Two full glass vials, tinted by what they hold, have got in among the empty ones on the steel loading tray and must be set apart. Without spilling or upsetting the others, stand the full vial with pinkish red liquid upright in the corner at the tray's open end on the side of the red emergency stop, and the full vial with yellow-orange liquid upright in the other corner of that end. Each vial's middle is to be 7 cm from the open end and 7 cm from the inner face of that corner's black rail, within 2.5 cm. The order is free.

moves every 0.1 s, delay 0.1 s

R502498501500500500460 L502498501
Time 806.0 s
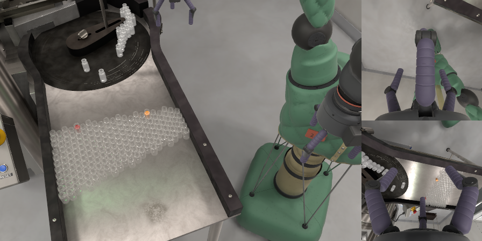C552 R496651468500600500591500458102e579563470 L575641343500600500409500542102e655573380

R500500498500501500460
R497502494500504500460
R491508486501510498500
R484514477502518497500 L501499500
R478521470502528495500
R475525465502536493500
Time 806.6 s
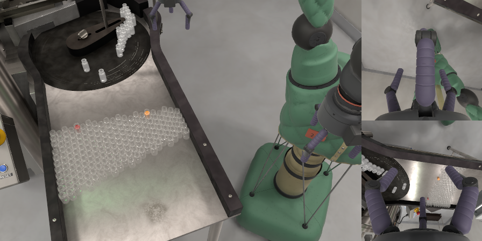C552 R490655461504600502581498442102e570565470 L575641343500600500409500541102e655573380

R475526465502541492500
R477526467501543492460
R479526470500544492460
R481526471498544491470
R481527473497544491500
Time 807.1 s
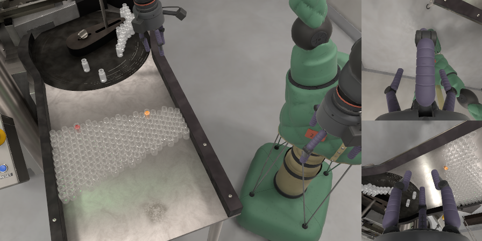C552 R481666448516599498536492407036e550575465 L575641343500600500409500541102e655573380

R482528474496544492500
R483531474495544493500
R485533474495544494500
R487536476494541494500
R489537480494537496500
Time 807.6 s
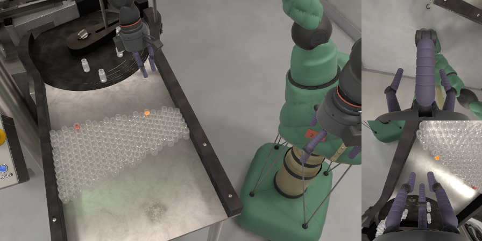C552 R472680436520596479471486405030e538585463 L575641343500600500409500541102e655573380

R491538485494531497500
R495537489495526498500
R498531494496518499500
R501524497498510500500
R501514500
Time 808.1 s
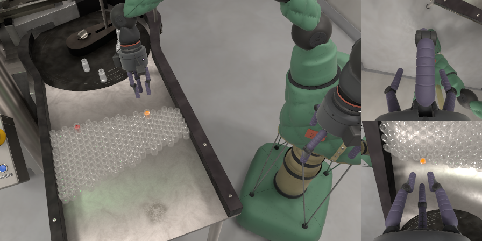C552 R469696430514593465435482426030e533591464 L575641343500600500409500541102e655573380

R501507500
hold
hold
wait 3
R502497501
R503496501
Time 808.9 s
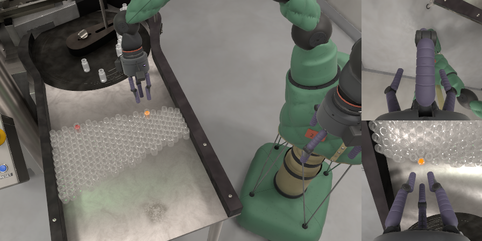C552 R469700430513593465434481427030e532592464 L575641343500600500409500541102e655573380

hold
hold
hold
R502501500
R502506499
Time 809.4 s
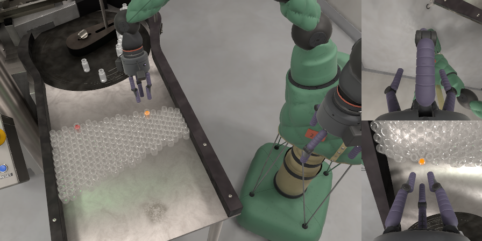C552 R469699430513593465434481427030e532592464 L575641343500600500409500541102e655573380

R503514496500501500500
R503521494
R504522491
R505520490
R505512490
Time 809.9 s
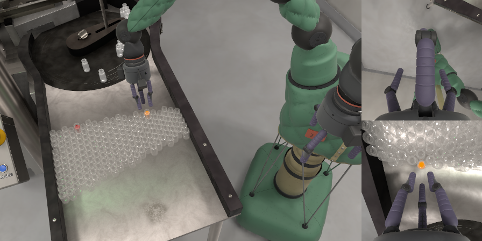C552 R470708427513593465434482427030e530596462 L575641343500600500409500541102e655573380

R505505492
hold
R503498498
hold
hold
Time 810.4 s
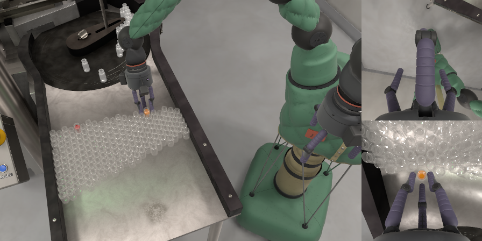C552 R471709425513593465434481428030e529596461 L575641343500600500409500541102e655573380

R501498500
hold
hold
hold
R501498500500500500492
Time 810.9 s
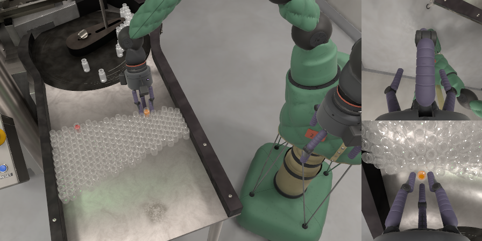C552 R471709425513593465434481427030e529596461 L575641343500600500409500541102e655573380

hold
hold
hold
R502498501
hold
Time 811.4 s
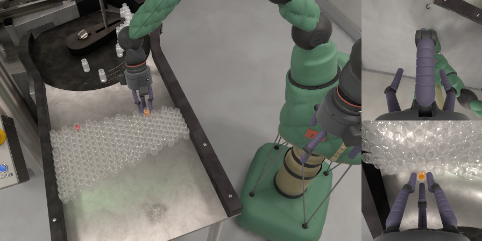C552 R471709425513593465434482427025e529596461 L575641343500600500409500541102e655573380

hold
R501496501
R501492501
R501483502
R501474503
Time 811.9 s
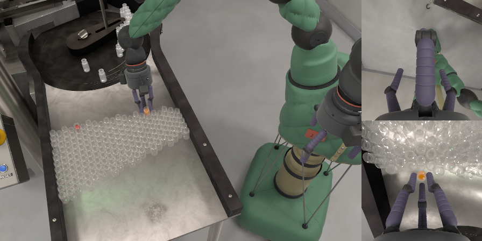C552 R471708425513593465434482427025e530595461 L575641343500600500409500541102e655573380

R500467503
R500465503
R500470503
R501478503
R501486502
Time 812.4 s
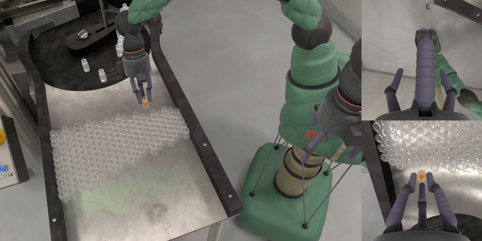C552 R471695426512593465434481428025e534589462 L575641343500600500409500541102e655573380

hold
hold
hold
hold
hold
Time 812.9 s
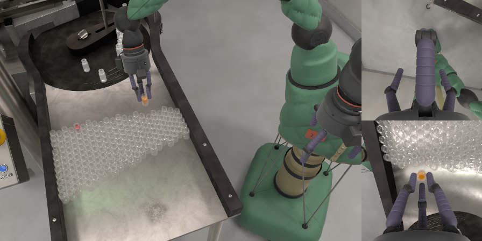C552 R471694426513593465434482427025e535589463 L575641343500600500409500541102e655573380

hold
R503498497
R506498492
R510498483
R515498475
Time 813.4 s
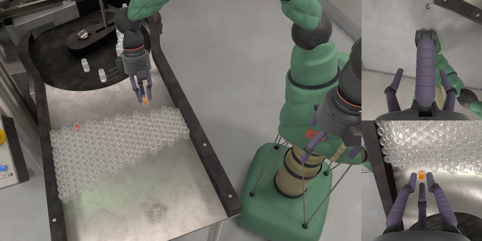C552 R472694424513593465434482427025e536588462 L575641343500600500409500541102e655573380

R520497464
R524497456
R527497449
R530498446499500500500
R530497445
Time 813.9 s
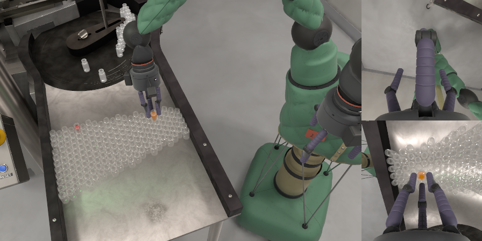C552 R481694405513593465434482427025e539585456 L575641343500600500409500541102e655573380

R530497444
R531497444
R531497444
R530497444
R530497444
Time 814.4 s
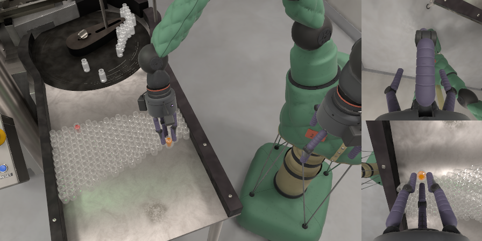C552 R494693380512593465434481428025e541585447 L575641343500600500409500541102e655573380

R530499446
R529501448
R526504452
R523507457
R520512464
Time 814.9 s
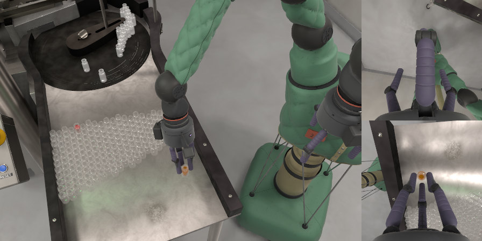C552 R506696356513593465434482427025e541587436 L575641343500600500409500541102e655573380

R517516471
R513522478
R510524484
R506524491
R503521497
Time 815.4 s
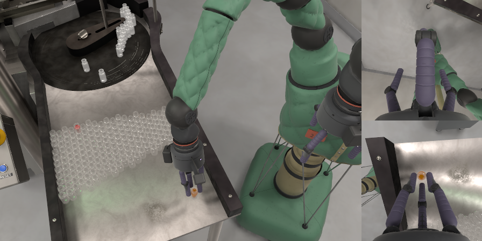C552 R510705348513593465434481427025e539593427 L575641343500600500409500541102e655573380

R501515500
R501510501
hold
hold
hold
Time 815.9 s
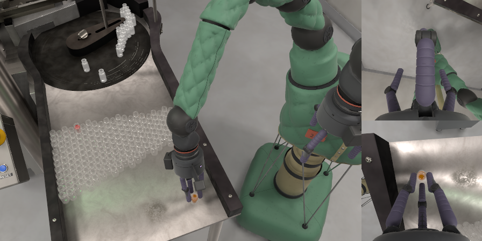C552 R510709348513593464434481428025e538595426 L575641343500600500409500541102e655573380

hold
hold
hold
hold
R502499501500500500517
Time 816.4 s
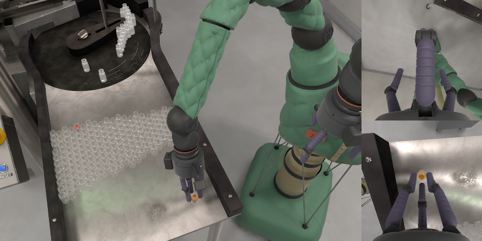C552 R510709348513593464434481428025e538595426 L575641343500600500409500541102e655573380

hold
hold
hold
R501498500
hold
